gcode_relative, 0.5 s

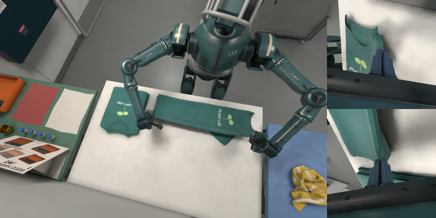R 422 -312 888, -48 0 -88, 88 0 -48, 4. L 415 321 888, -48 -1 -88, 88 0 -48, 3. Base. Camera 706 -107 1886, -33 -14 -93, -23 97 -6

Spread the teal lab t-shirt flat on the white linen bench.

T1 G91 G1 X32.4 Y-0.5 Z-23.7 A-0.1 B0.9 C0.4 S1.2
T2 G91 G1 X32.8 Y0.8 Z-23.6 A0.1 B0.7 C0.1 S0.7
